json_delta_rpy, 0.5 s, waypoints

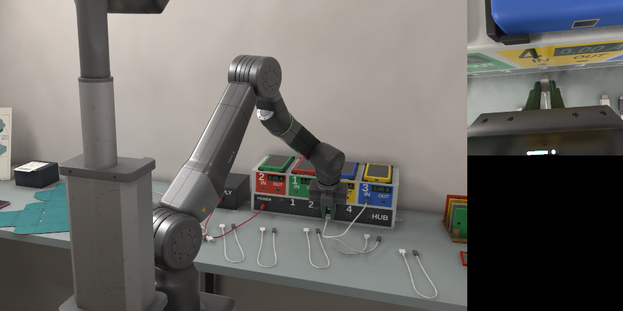R 650 -276 43, 42 0 -91, 0 -100 0, 15. Base. Camera -848 -440 641, 92 29 -27, 31 -95 1

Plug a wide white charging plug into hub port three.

{"arm": {"position": {"x": 24.9, "y": -0.3, "z": 0.2}, "rotation": {"roll": -0.4, "pitch": 0.6, "yaw": -0.7}, "grip": 0.00}, "base": {"forward": -0.4, "left": 0.1, "turn_left": 0.0}}
